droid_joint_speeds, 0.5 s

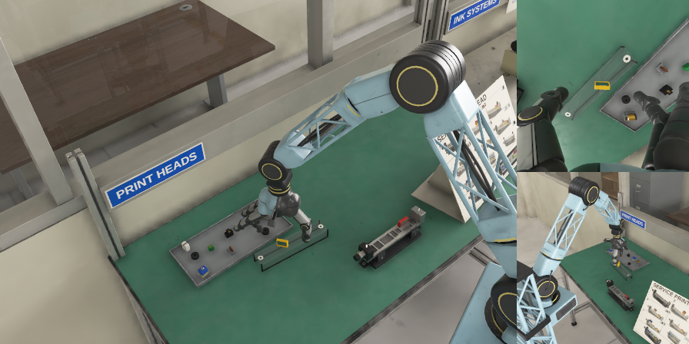R joints 15 35 18 106 -16 39 -5, 711 -13 104, 3 0 -100, 95 30 3, 117, tips 0 -74 177, 30 125 157, 0 67 178, -30 121 160. Torso joints 478. Base. Camera 107 789 1279, 47 -56 -68, -81 -57 -8

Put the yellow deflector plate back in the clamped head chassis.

[-0.01, 0.02, -0.01, 0.00, -0.01, -0.01, 0.00, 0.45, 0.000, 0.025, -0.002, 0.000, 0.000, 0.000, 0.000, -0.034, -0.001, 0.000, 0.000, 0.000, 0.000, 0.000, 0.000, 0.000]
